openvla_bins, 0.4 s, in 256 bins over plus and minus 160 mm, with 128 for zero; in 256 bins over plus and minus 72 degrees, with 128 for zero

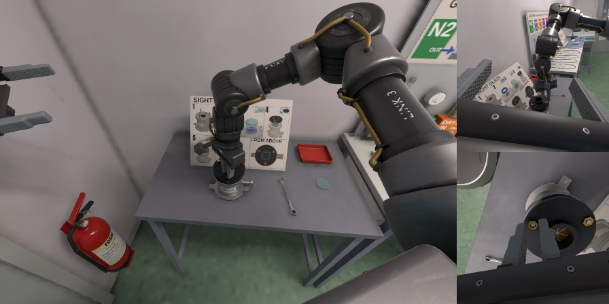R -2 66 634, 0 73 68, -57 -56 60, 18. L -340 -110 350, 94 -26 22, 33 85 -41, 110. Base. Camera 634, 0 -73 -68

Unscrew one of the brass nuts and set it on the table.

128 127 128 128 193 188 42 128 128 128 128 128 128 255 128 128 128
